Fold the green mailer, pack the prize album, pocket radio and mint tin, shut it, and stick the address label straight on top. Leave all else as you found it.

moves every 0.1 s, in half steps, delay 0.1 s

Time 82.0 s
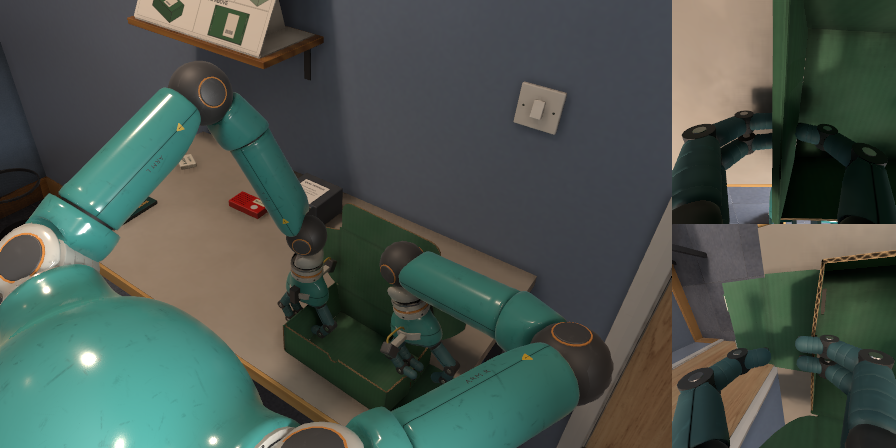C537 R541703406524595481426531560024t500478629i512519630m488520632e568630357 L489712445500600500578500437016t500519631i512486629m488486629e451590447

Ri500510505
Rm500504501
hold
R498490498498500498500
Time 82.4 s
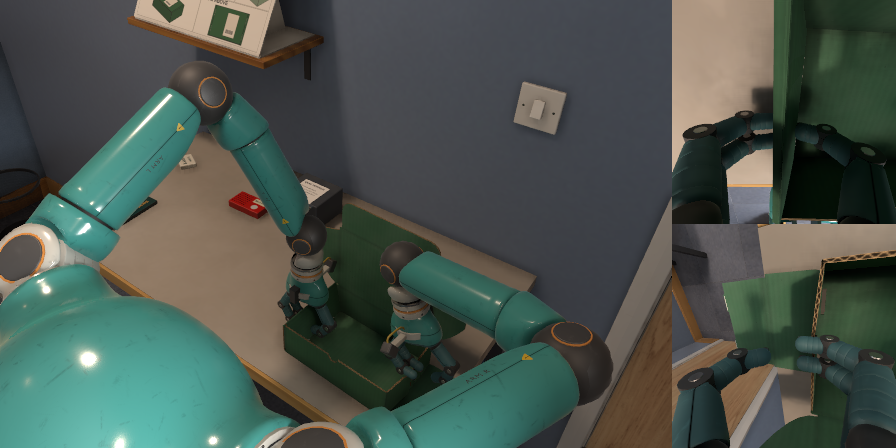C537 R541703406524595481426531560024t500478629i512519630m488521631e568630357 L489712445500600500578500437015t500518631i512486629m488486629e451590447

R492448499500498498500
R463434508510496501500i500506503m500499499e496460504
R428454520523492508500i500495497m500497498e495472507
R406482524528490513500i500493496 L500502500
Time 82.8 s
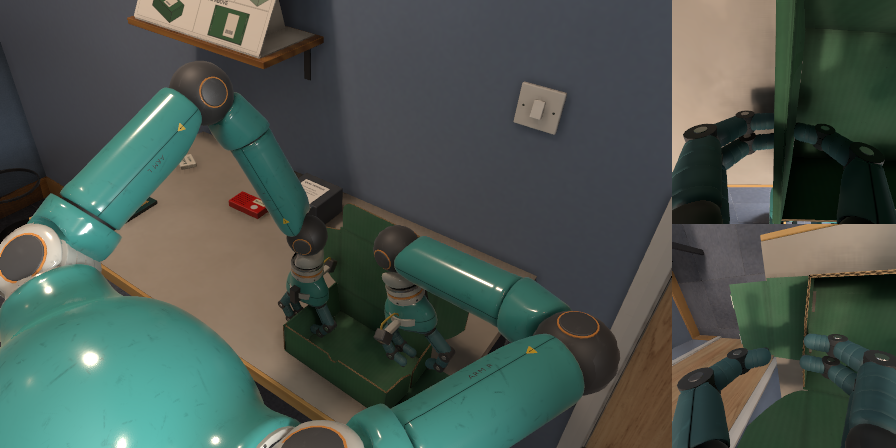C537 R536693407523596486424526560030t500478629i512528635m488523632e568625356 L489712445500600500577500437013t500517631i512487629m488487629e451590447

R400494526530488515500i500493496m500498499 Lt500483486i500509497
R398500527532488515500
R398498527534488515500m500499500
R398498527532488517500
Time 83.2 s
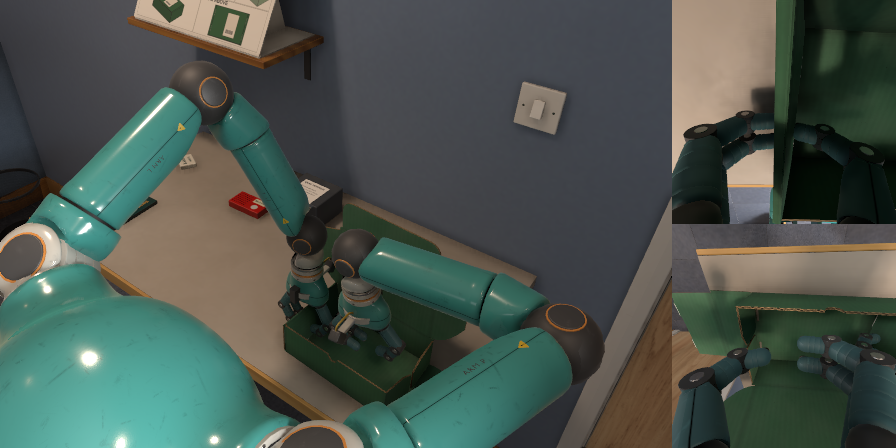C537 R514692413513599511418504557025t500478629i512521631m488521630e566626360 L489712445500600500577500437013t500517630i512487629m488487629e451590447

R398500527532488517500
R398500529532490517500e474522537
R399500531532490515500
R408502544525490511500
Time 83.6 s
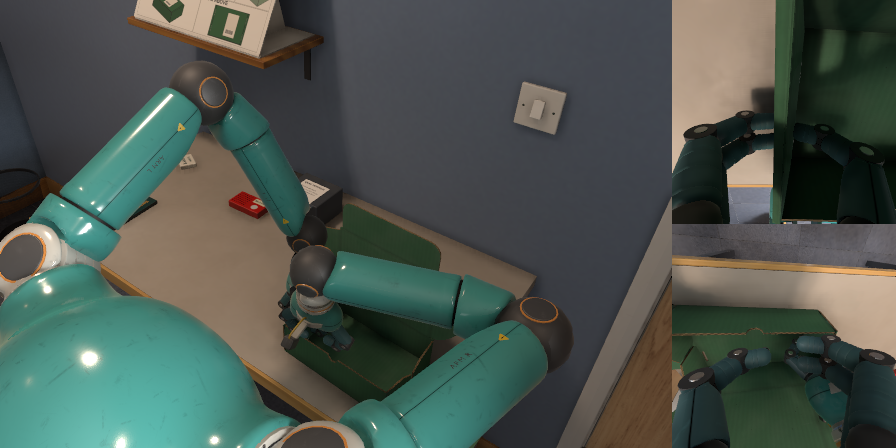C537 R491691419499594534414482548024t500479629i512520631m488520630e561631368 L489712445500600500577500437012t500516630i512487629m488487629e451590447

R420508563515494508500
R440516579507498505500
R463524584
R483526564
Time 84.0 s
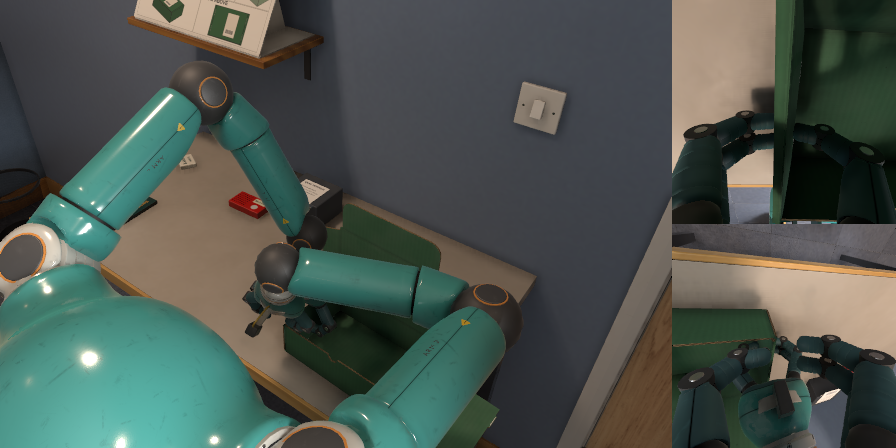C537 R475693433493590543414473543024t500479629i512520631m488520630e550636379 L489712445500600500577500437012t500516630i512487629m488487629e451590447

R495522529
R501518506
R502516500
R502512500
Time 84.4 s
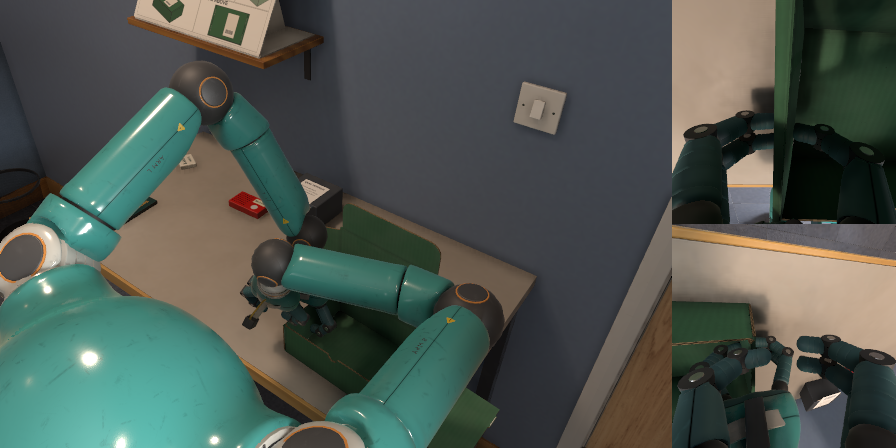C537 R474697439493590543414473543024t500479629i512520631m488520630e546639382 L489712445500600500577500437012t500516630i512487629m488487629e451590447

hold
Rt500499502
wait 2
Rt500498503
R502510500
R502512502
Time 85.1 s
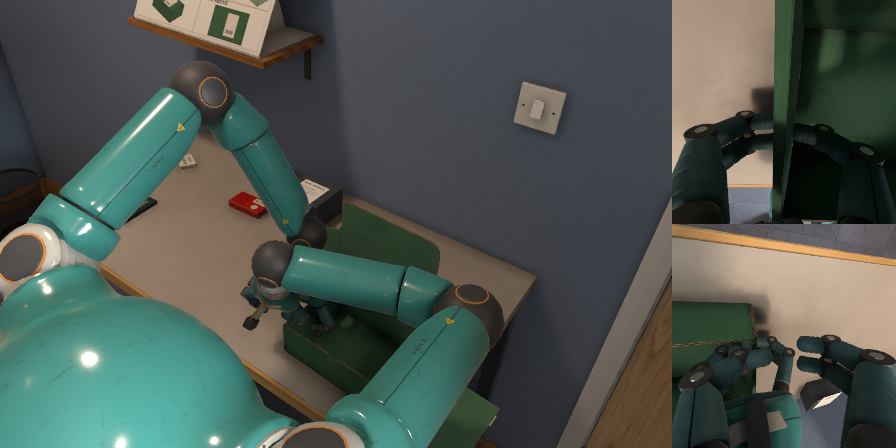C537 R474698439493590543414473543023t500480628i512520631m488520630e546639382 L489712445500600500577500437012t500516629i512487629m488487629e451590447

Rt500497503
R502514502
Rt500496504 Lt500485487i500508498m500509497
R504514502t500495504
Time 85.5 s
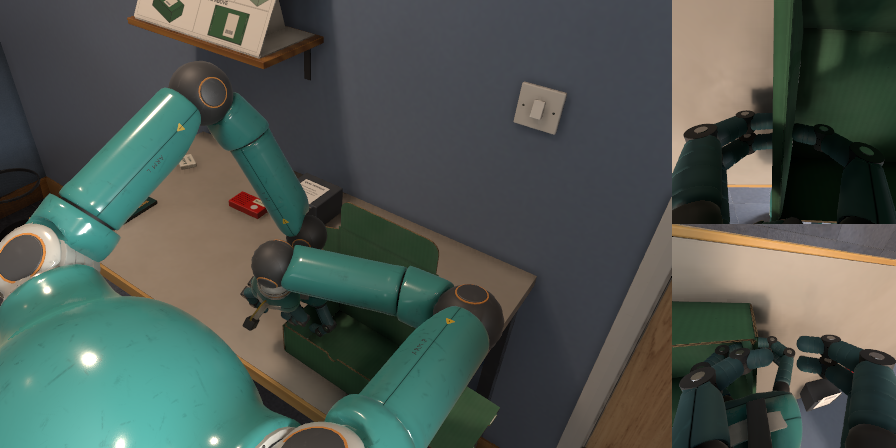C537 R474698439493590543414473543022t500481628i512520631m488520630e546639382 L489712445500600500577500437011t500515629i512487629m488487629e451590447

hold
hold
R504516502t500494505
R504518502
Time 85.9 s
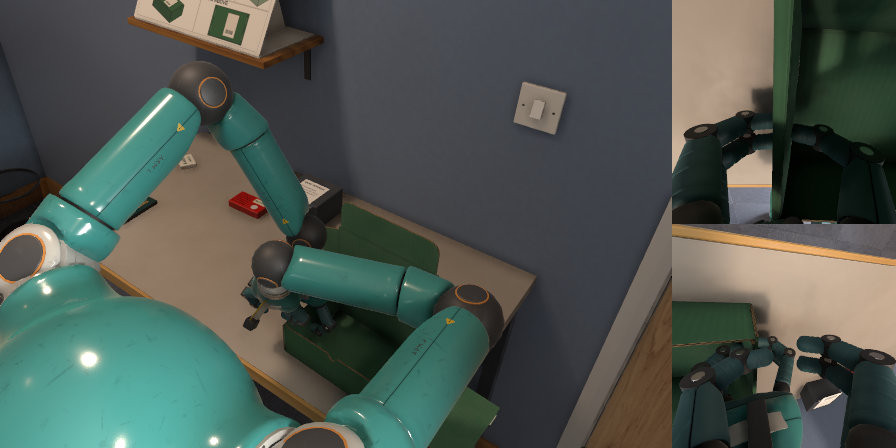C537 R474698439493590543414473543022t500481628i512520631m488520630e546639382 L489712445500600500577500437011t500515628i512487630m488487629e451590447

R504522502t500493505
R504524504
R506526503t500492506
Rt500491506
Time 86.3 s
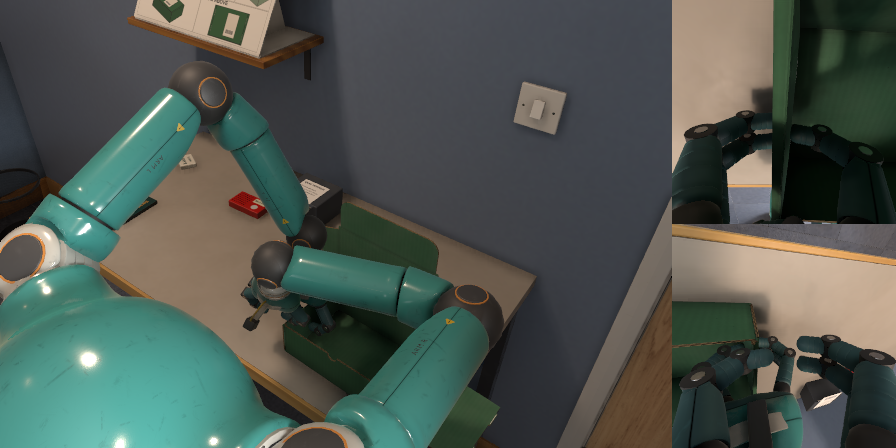C537 R474698439494590543413474543022t500481628i512520631m488520630e545640382 L489712445500600500577500437009t500513627i512487630m488487629e451590447

R506526501500500502500 Lt500486490i500512497m500513496
R506526503t500490507
Rt500489507
hold
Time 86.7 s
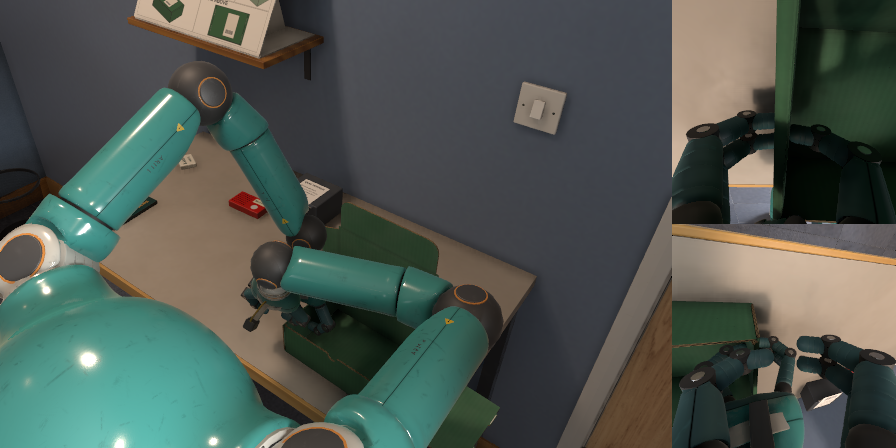C537 R474698439494590543413474543022t500481628i512520631m488520630e545640382 L488712445500600500578500437007t500512627i512488630m488488630e451590448

R506526503t500489508
Rt500489508
Rt500488508 L504504498t500489491i500507497m500508497
Rt500488508 L504506498t500491494i500505499m500506499
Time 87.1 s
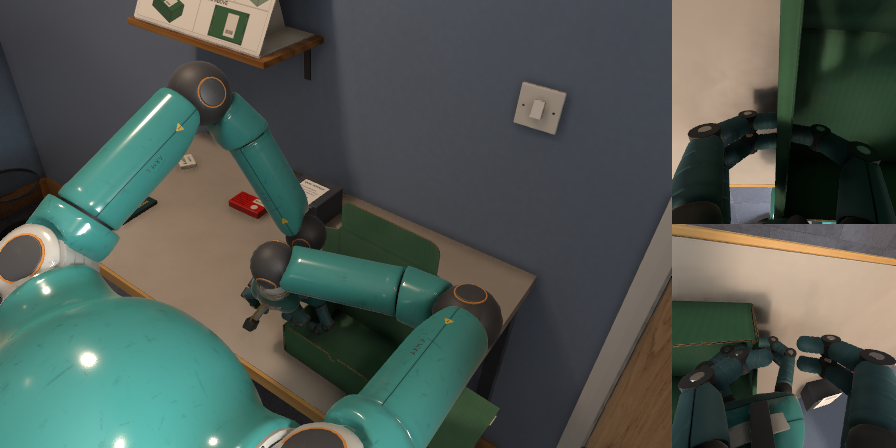C537 R474698439495590543413474543023t500480628i512520631m488520630e545639382 L488712445500600500578500437006t500512628i512489630m488489630e451590448

Rt500488508 L504510498t500493495i500503500m500504500e499512508
Rt500488508 L504512498t500495496i500502500m500503500e497512510
Lt500497498i500502500e499512508
L504508500t500499500
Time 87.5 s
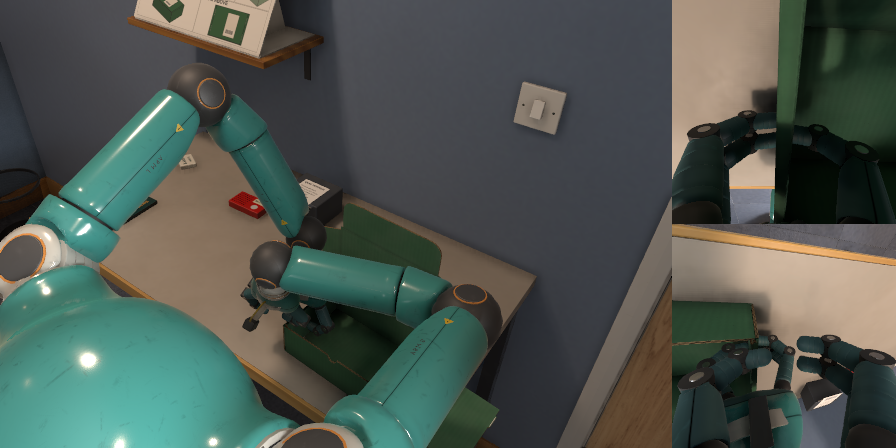C537 R474698439495590543413475543024t500479629i512520631m488520630e545639382 L488713445500600500578500437005t500510626i512488631m488488630e450591449

Lm500503499
Lt500500501
hold
hold
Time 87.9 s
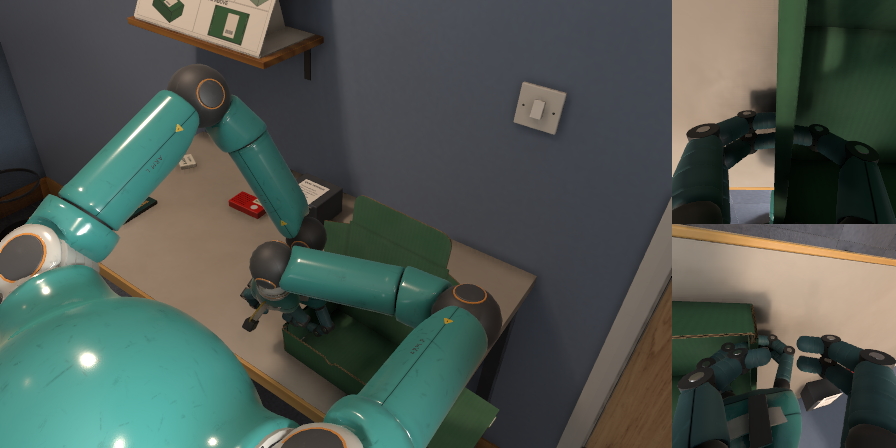C537 R474698439495590543413475543025t500478630i512520631m488520630e545639382 L488713445500600500577500437005t500511627i512488631m488488630e450592449

R509532505
R508536503t500490507
Lt500501500
L504504500
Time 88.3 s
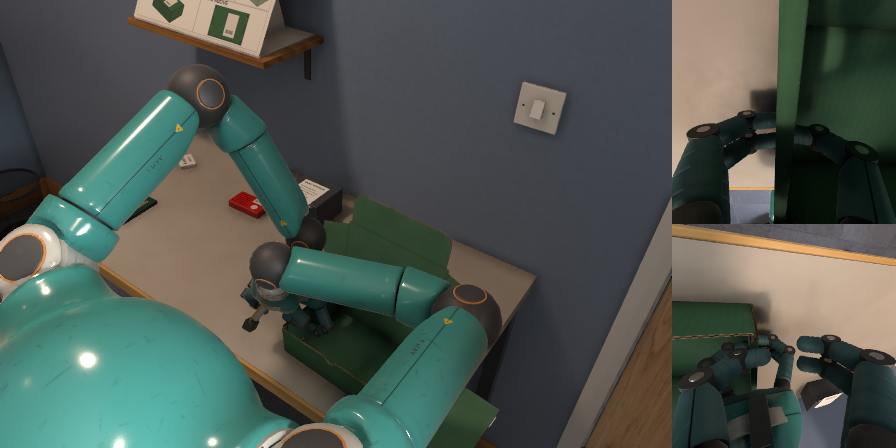C537 R474698439495590543413475543024t500479630i512520631m488520630e545640382 L488713445500600500577500437006t500511627i512488631m488488630e450592449

hold
R507532505 Li500502499
R504522504
R502508504 Le495504507
R500496504
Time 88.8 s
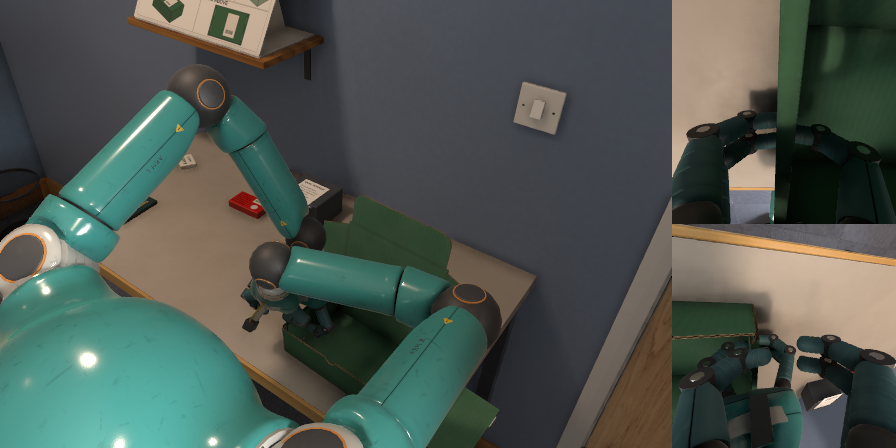C537 R474698439495590543413475543025t500478630i512520631m488520630e545639383 L488714445500600500577500437007t500512627i512488631m488488630e450592450

R502488502e508490495 L504500500t500500501e493506509
R502484498t500496502 Lt500499501i500502499m500503499e493506509
R497484494t500501499 L500500500m500502499e491508511
R496488496t500507495 Lt500499500i500501500m500501500e491508511
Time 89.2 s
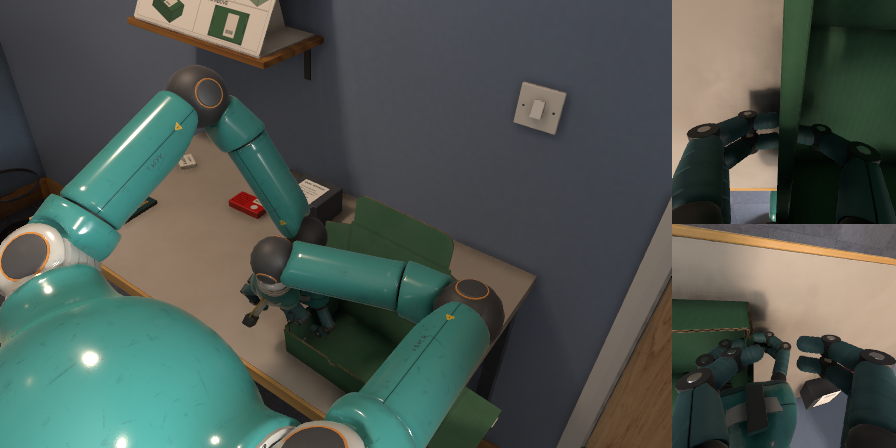C537 R474695439494590543414474543033t500470636i512520631m488520630e546637383 L489714445500600500577500437007t500513628i512489630m488489630e448593451

R498494498t500508494 Lt500501499i500499500m500499500
R498496498t500506495 L500500500t500502499i500497500m500497500e493508509
R498498496 Lt500504500i500496500m500496500e491510511
R498498496 Lt500504500i500495499m500496499e487510513
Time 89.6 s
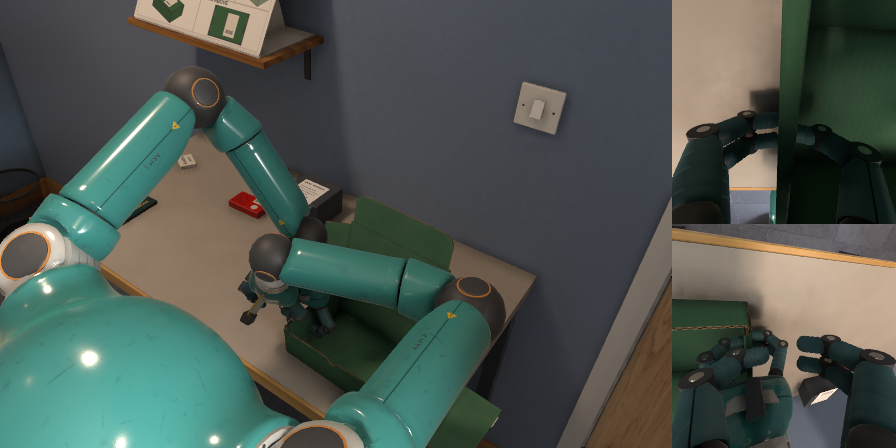C537 R473693438493590543414473542026t500477630i512520631m488520630e546636383 L489713445500600500577500437010t500514628i512487631m488488631e446595453

R498498498t500501500 Lt500510501i500491500m500490500
R500498498 L498502500t500511502m500492500e495512509
R500496498 L500498500t500510502e493510509
Lt500506501e495508507
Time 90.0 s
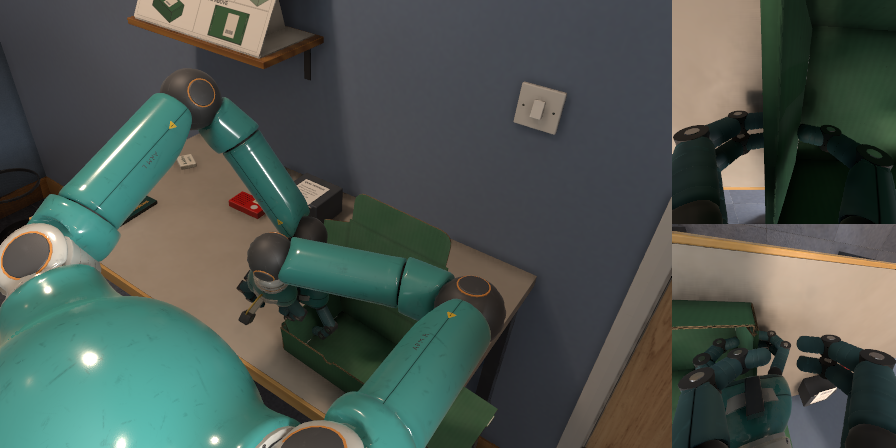C537 R473693438493590543414473542024t500479630i512520631m488520630e546636383 L489713445500600500577500437028t500524629i512479631m488479631e444596455

Lt500503501
Lt500501500
Lt500499500
Lt500497500
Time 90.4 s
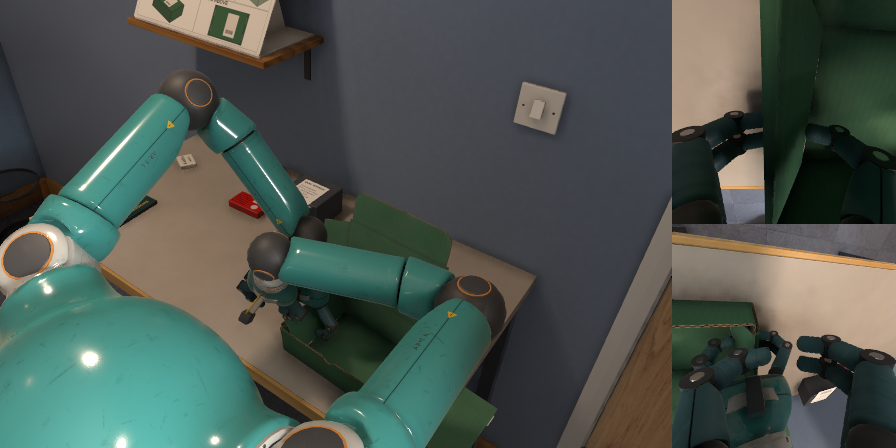C537 R473692438493590543414473543024t500479630i512520631m488520630e546636383 L489713445500600500577500437036t500530630i512477631m488477631e443597456

Lt500497500
Lt500497500
L498504498i500501500m500501500
Lt500496498i500503499m500502499
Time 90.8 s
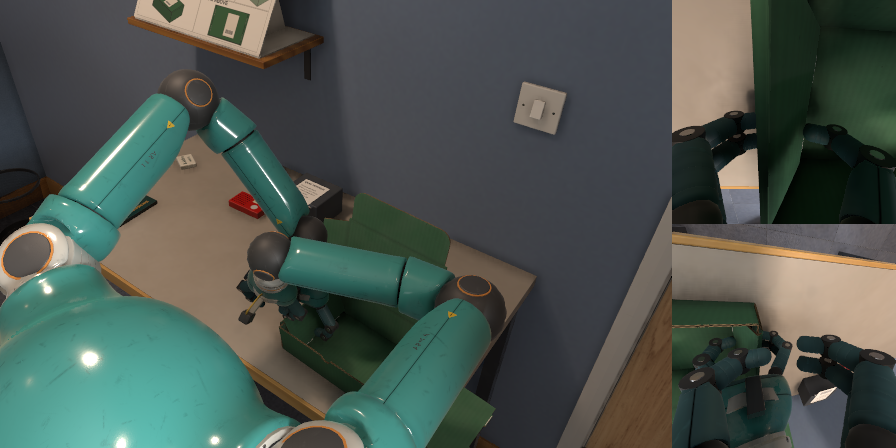C537 R473692438493590543414473543024t500479630i512520631m488520630e546636383 L489713445500600500577500437033t500528630i512477631m488477631e443597456

Lt500496498m500503499
Lt500496498i500503499m500503499
L500500500t500497499
Lt500498500
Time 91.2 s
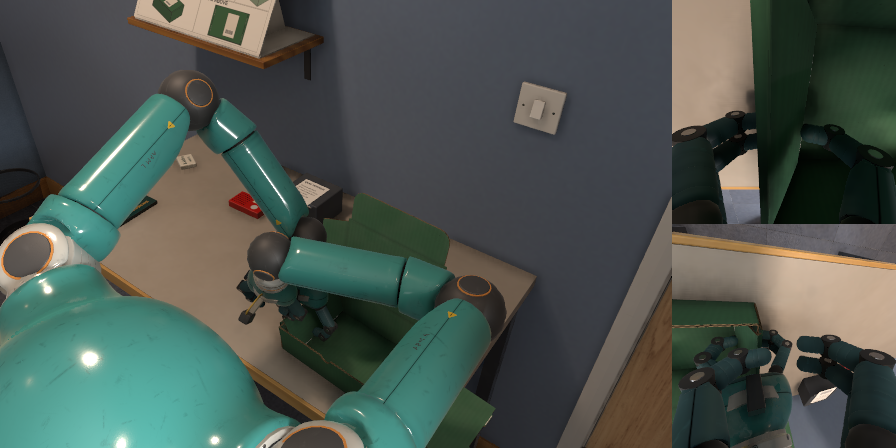C537 R473692438493590543414473543024t500479630i512520631m488520630e546636383 L489713445500600500577500437029t500525629i512478630m488478630e443597456

Lt500498500
R500504502 Lt500493498i500506498m500506498
R500506504 L498500502t500488494i500511495m500510495e491508509
R500506504 L496498502t500486492i500512494m500512494e489512511
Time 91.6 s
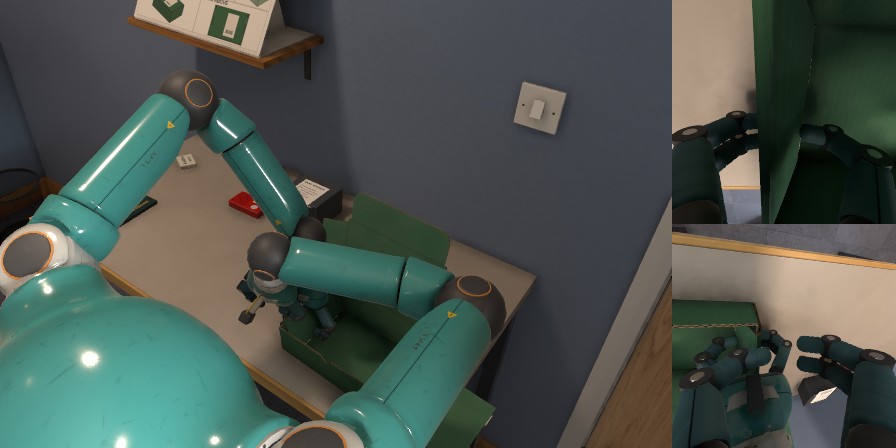C537 R473693438493590543414473543024t500479630i512520631m488520630e546636383 L489713445500600500577500437027t500523629i512480630m488479630e443597456

R500506504 Lt500488494m500510496e487510511
R500506504 L496500500t500486494i500510497m500510497
R501506506 L496500502i500510497e489508509
R503506506500502500500 Lt500485492i500511496m500511496e485508512
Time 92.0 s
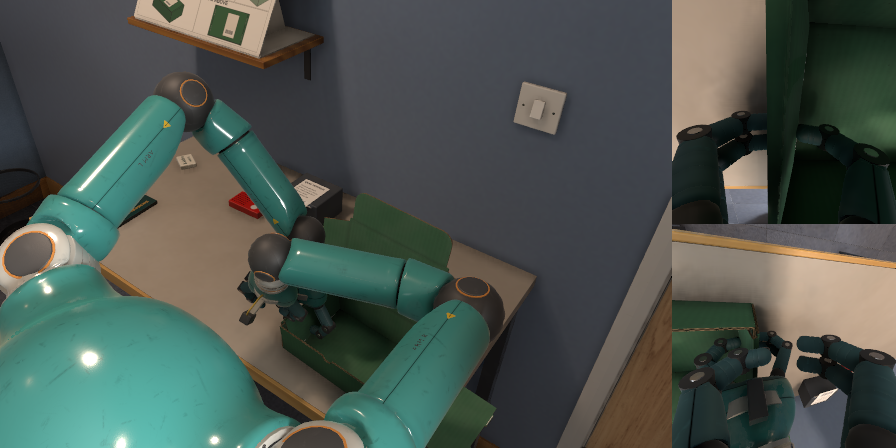C537 R473694439493590543414473543024t500479630i512520631m488520630e545637383 L488713445500600500577500437019t500520629i512484628m488484628e441599459

R501506506 L496500502t500485491i500512495m500512495
R500506504 Le491512509
R500506504 L496500502
R502510504 L496500502500502500500
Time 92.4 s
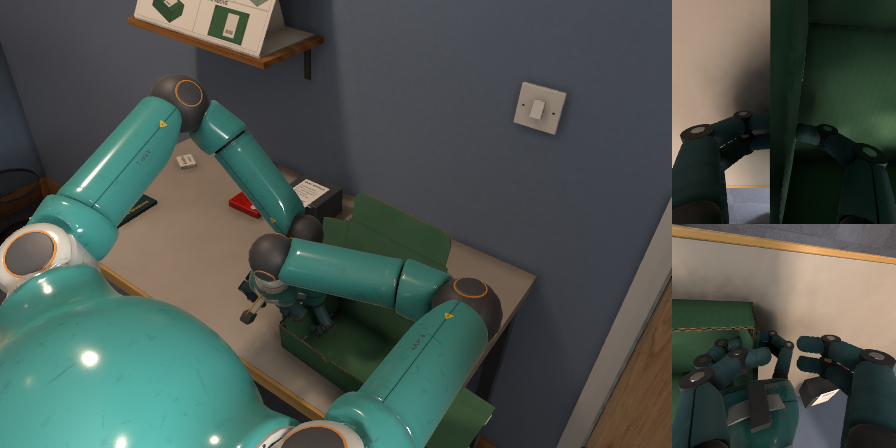C537 R473695440493590543414473543024t500479630i512520631m488520630e545637383 L487713446500600500577500437017t500519630i512485629m488485629e438601461

R500514502 L498498500
R500516500 Lt500484490m500511495
R500516500
R502514500
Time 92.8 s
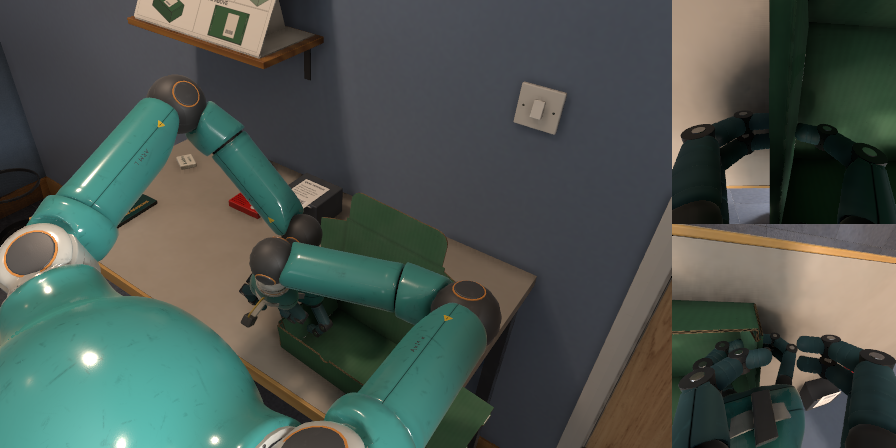C537 R473697440493590543414473543023t500480629i512520631m488520630e545639383 L487713446500600499577499436016t500519630i512485630m488485630e437601461

Rt500498502
hold
Rt500496503
hold
R502512500t500496504
R502514502t500495504
R504518502
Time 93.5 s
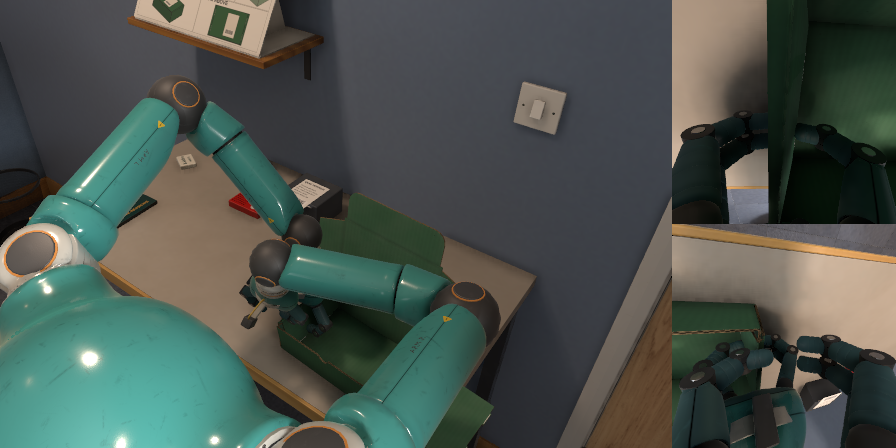C537 R473698440494590543414473543022t500481627i512520631m488520630e545639383 L487713446500600499577499436016t500518630i512485630m488485630e437601461

R504522502t500494505
R504524500
R504526500t500492506
R504526500t500491507
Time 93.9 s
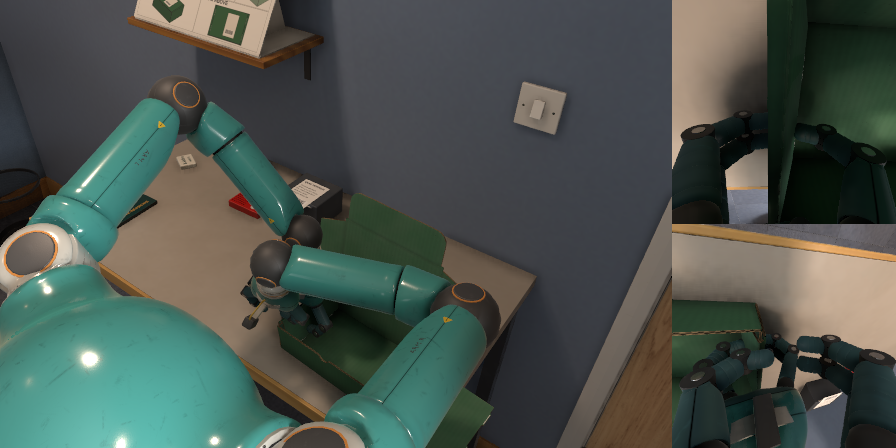C537 R474698440494590543414473543021t500482626i512520631m488520630e545640383 L487713446500600499577499436016t500518630i512485630m488485630e437602461

Rt500490508
Rt500489509
Rt500488510
Rt500487510
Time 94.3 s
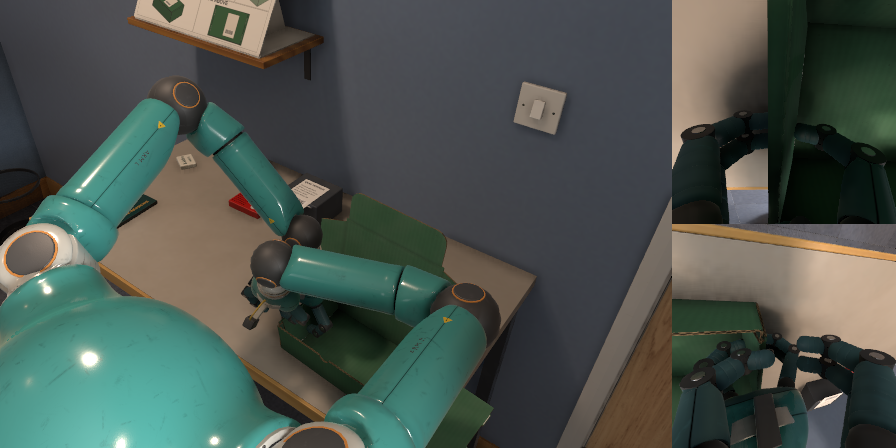C537 R474699441494590543414474543020t500482626i512520631m488520630e545640383 L487713446500600499577499436016t500518630i512485630m488485630e437602462

R500516500t500486510 L500496498
R498506498500502502500t500486510 L500498498
R498498498t500486509 L500500498
R498492498500502504500t500487507
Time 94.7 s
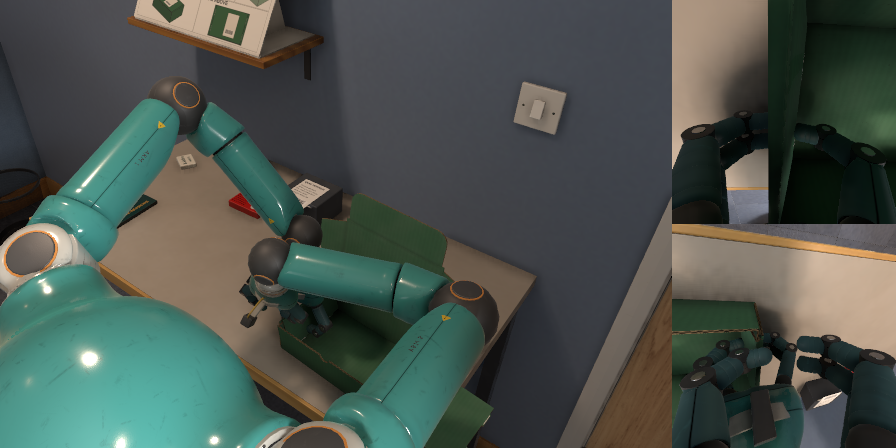C537 R473697441495590543414474544024t500479631i512520631m488520630e544639383 L487714446500600499577499436016t500518630i512485630m488485630e437602462

R498496500 L498500498
R498500502t500493502
R500504502t500497500
Rt500499499
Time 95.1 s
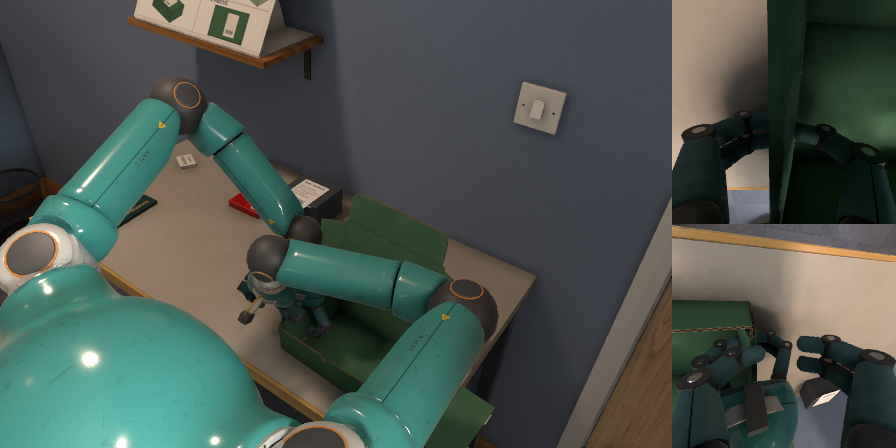C537 R472696441494590543415473544032t500471635i512520631m488520630e544639384 L487714446501600499577499436015t500518630i512485630m488485630e437602461

Rt500501499
Rt500502498
Rt500503498 L500500500
Rt500504498
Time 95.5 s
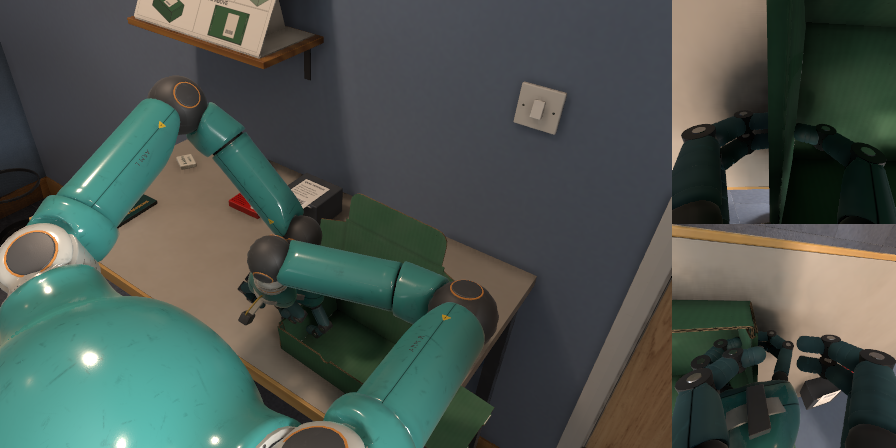C537 R473696441494590543415473544030t500473633i512520631m488520630e544639384 L487714446500600499577499436015t500518630i512485630m488485630e437602461

Rt500504498
Rt500504498
hold
hold
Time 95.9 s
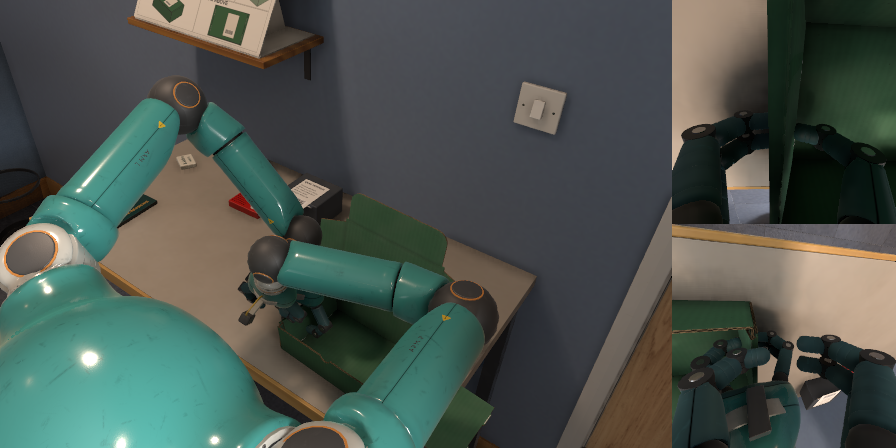C537 R473697441494590543415472544025t500478630i512520631m488520630e544639383 L487714446500600499577499436015t500518630i512485630m488485630e437602461

R500504502 Lt500486491i500510496m500510496
R498508502
R498508500 L500502500t500485490i500511495m500511495
R500506500 Lt500485489
R500506500
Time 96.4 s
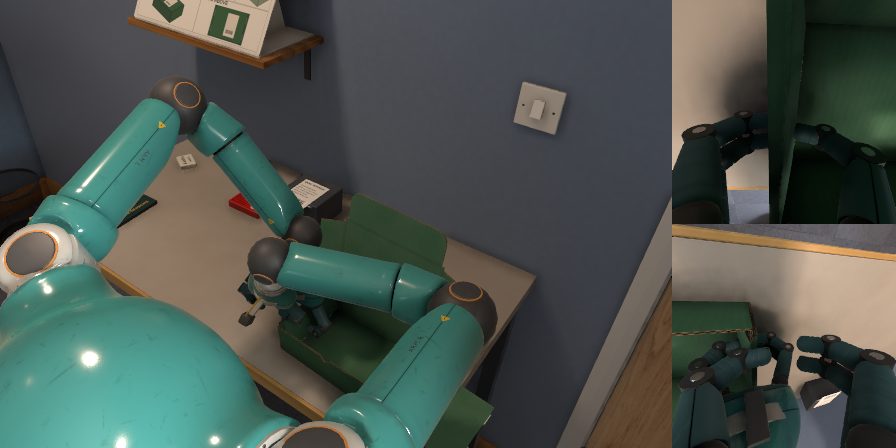C537 R472697441494590544415472544024t500479630i512520631m488520630e544640384 L487714446500600499577499436015t500518630i512485630m488485630e437602461

R500508500
hold
R498506500500500500500
hold
Rt500499501
R498506500
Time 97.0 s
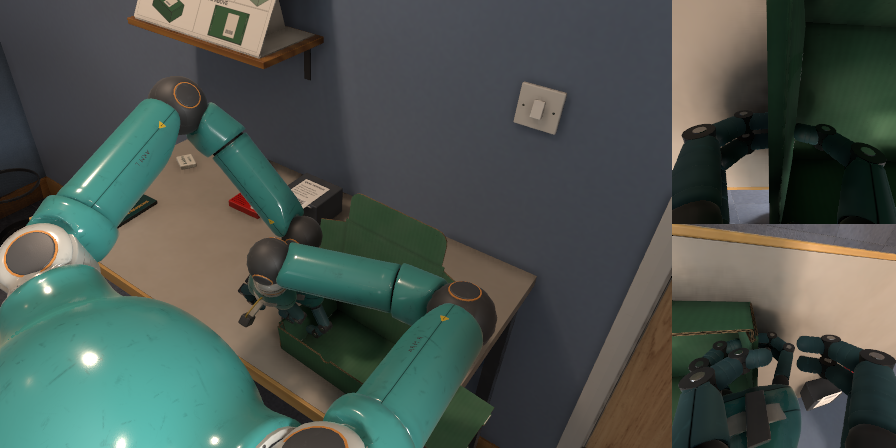C537 R473698441494590544414473544023t500479629i512520631m488520630e543640384 L487714446500600499577499436015t500517629i512485630m488485630e437602461

Rt500498502
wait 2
R500508500
R502510500
R502512500t500498502
R502514500
R504516500t500497503
R504516502
Rt500495504
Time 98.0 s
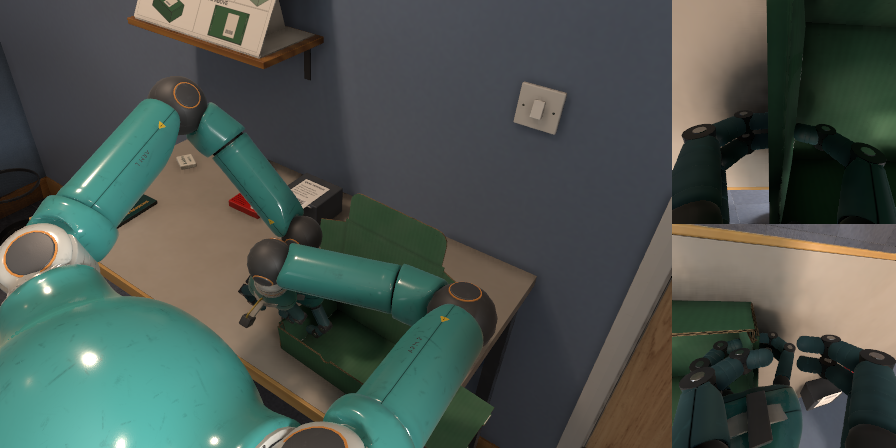C537 R473698441494590544414473544022t500481628i512520631m488520630e544640384 L487714446500600500577499436015t500517629i512485630m488486630e437602461

R502516502
Rt500494505
Rt500493505
hold
R504518502t500492506
R506522501
R506524499t500491506
R508526499
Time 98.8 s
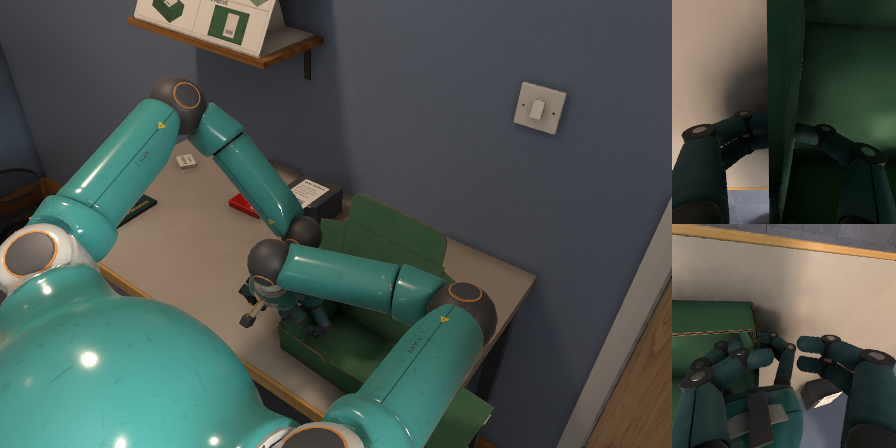C537 R473698441495590544414473544021t500482628i512520631m488520630e544640383 L487714446500600500577500436015t500517629i512485630m488486630e437602461

R508528499t500489507
R510530499
Rt500487508
R508530501t500486508
Rt500485509
Rt500484509
R508526501t500483509
R502508500t500482509
R498490498t500481510e502490500 L500502498t500489493i500509496m500508496
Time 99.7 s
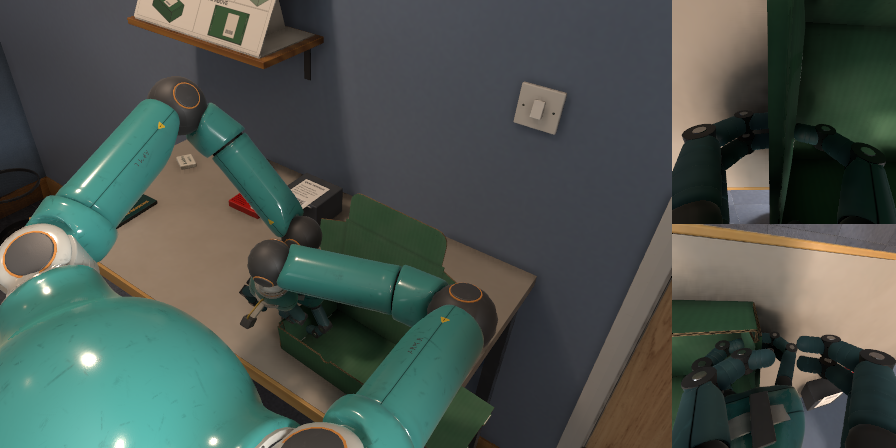C537 R473698441495590544414474544020t500483627i512520631m488520630e544640383 L487714446500600500577500436015t500517629i512486630m488486630e437602461

R498490498 Lt500496498i500503499m500503499
R500498500 Lt500501500i500499500m500499500
Rt500494501 L498502500t500502500i500498500m500498500
R502504502t500497500
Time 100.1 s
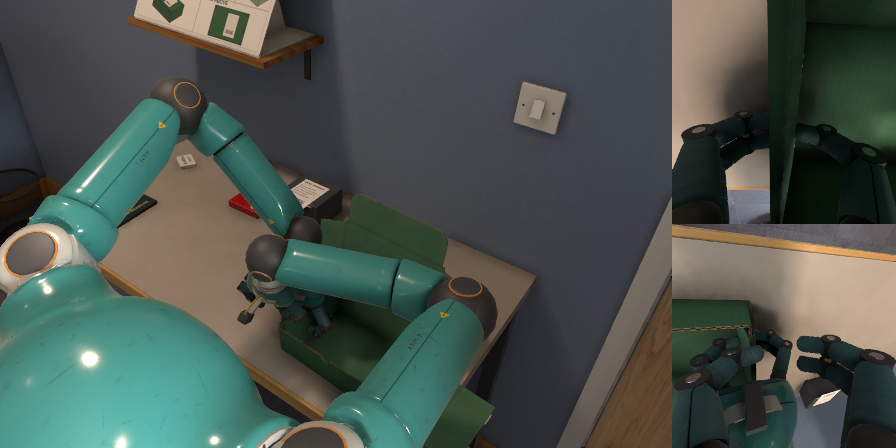C537 R472696441494590543414473544033t500470635i512520631m488520630e544638384 L487714445500600499577499436017t500519630i512485630m488485630e437602461

Rt500499499 Li500499500m500499500
Rt500501499 Lt500498500i500504501m500503501
Rt500503498 Lm500504501
Rt500504498 Li500502500m500505500
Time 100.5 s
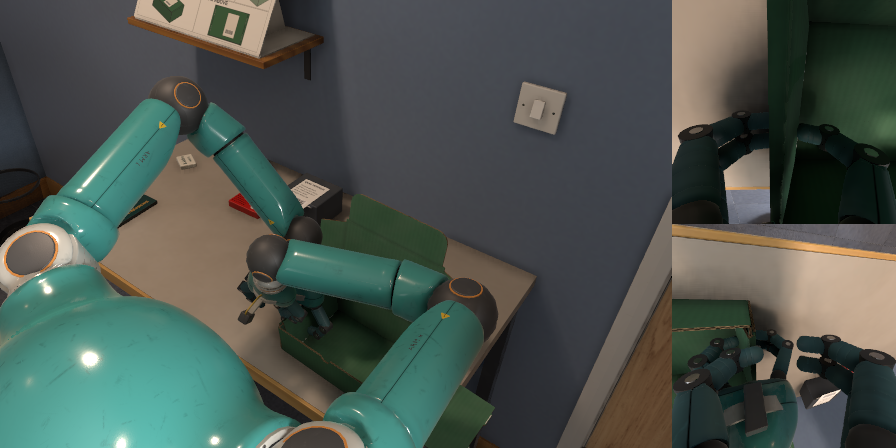C537 R473696441494590543415473544032t500471634i512520631m488520630e544638384 L487714445500600500577500436020t500521630i512484631m488484630e438602461

Rt500506497 Lt500495498i500502498m500502499
Rt500506497 Lt500489494i500507495m500505496
Lt500484491i500511494m500510494
Lt500484491i500512494m500511494
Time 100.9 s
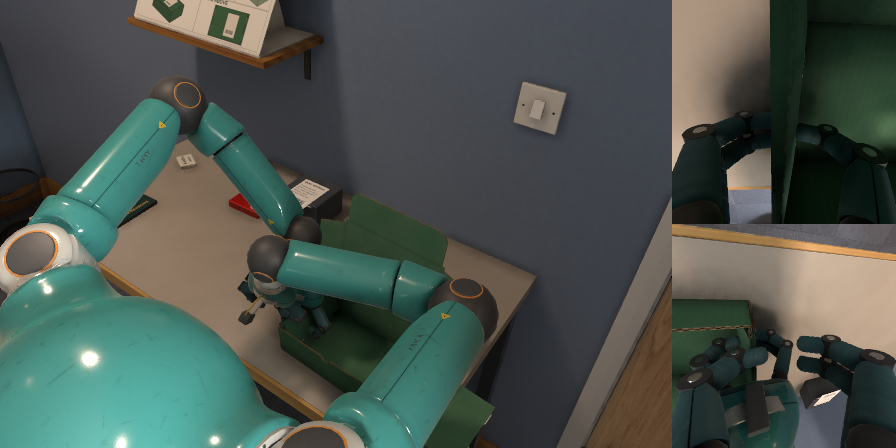C537 R473696441494590544415473544026t500476630i512520631m488520630e544638384 L486714445500600500577500436015t500518629i512486630m488486630e437602461

Lt500487493i500511496m500510496
Lt500488493m500509497
Lt500488493i500510496
Lt500487492i500511495m500510496
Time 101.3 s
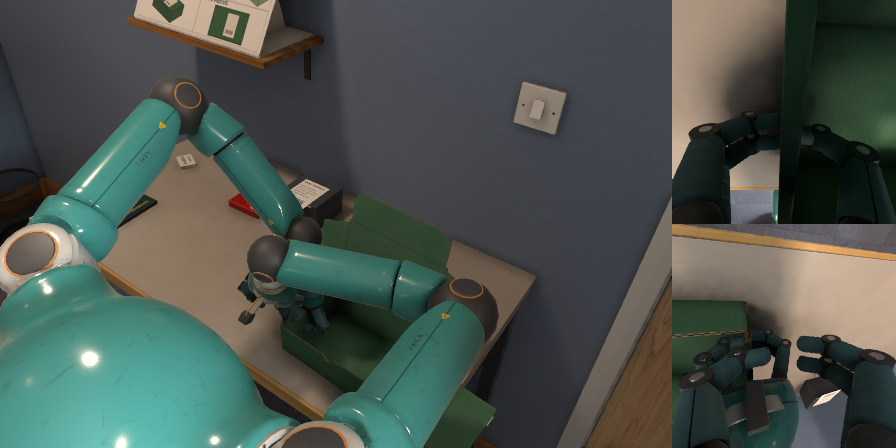C537 R473696441494590544415473544025t500478629i512520631m488520630e544638384 L487714445500600500577500436004t500512628i512491629m488491628e438602461

Lt500486491m500511495
hold
hold
L500500500500500500500
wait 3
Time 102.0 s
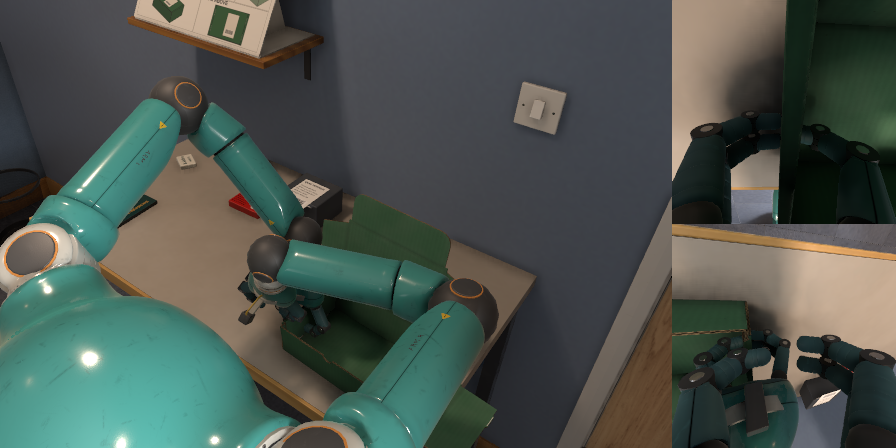C537 R473696441494590544415473544025t500478629i512520631m488520630e544638384 L487714445500600500577500436004t500512629i512491629m488491629e438602461

R500502500
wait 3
R502504498
R504510496
R506512495
R506512497500498500500
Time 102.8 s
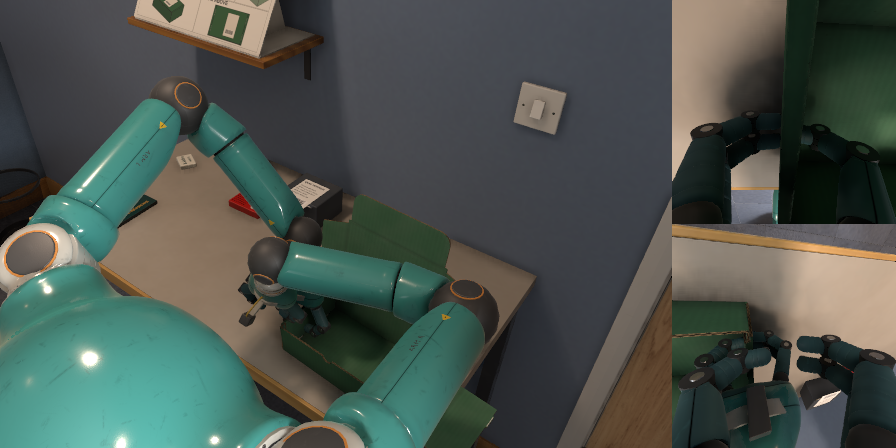C537 R473697441494590544415473544024t500479629i512520631m488520630e544639383 L487714445500600500577500436004t500512629i512491629m488491629e438602461

R506510497t500499501
hold
Rt500497502
Rt500496503
L500498500
